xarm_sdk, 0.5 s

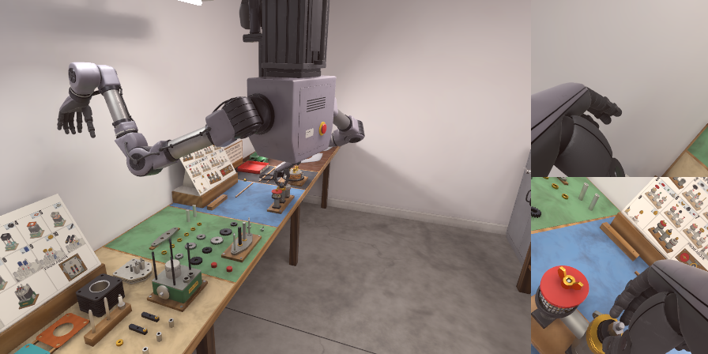R 357 -478 951, -1 -1 -100, 88 47 -1, 21, tips 15 28 125, 22 65 125, 5 65 125, -11 40 66, -27 38 59. L 593 424 1370, 0 0 -100, -100 0 0, 96, tips 15 12 123, 26 -105 124, 5 -106 125, -16 -106 122, -40 -102 103. Base. Camera -585 944 1618, 56 -75 -35, -80 -60 0
right.set_servo_cartesian([356.6, -478.5, 950.5, -179.5, 0.2, 118.1])
right.set_gripper_position(190)
right.move_thumb(14.8, 28.5, 124.6)
right.move_index(22.1, 65.0, 125.2)
right.move_middle(5.0, 64.8, 125.4)
right.move_ring(-11.3, 39.9, 65.6)
right.move_little(-27.0, 37.5, 59.2)
left.set_servo_cartesian([592.6, 424.5, 1370.0, 180.0, 0.0, -90.0])
left.set_gripper_position(850)
left.move_thumb(15.0, 12.0, 123.1)
left.move_index(25.9, -105.4, 124.4)
left.move_middle(5.0, -106.2, 125.3)
left.move_ring(-16.1, -106.3, 121.7)
left.move_little(-39.7, -102.0, 103.2)
base.move(0.0, 0.0, 0.0)

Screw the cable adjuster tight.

right.set_servo_cartesian([356.3, -477.7, 951.8, -179.8, 0.0, 169.4])
right.set_gripper_position(170)
right.move_thumb(14.8, 30.5, 124.6)
right.move_index(22.1, 63.9, 125.2)
right.move_middle(5.0, 62.8, 125.4)
right.move_ring(-11.4, 39.9, 65.7)
right.move_little(-27.2, 37.4, 59.2)
base.move(0.2, 0.1, 0.0)
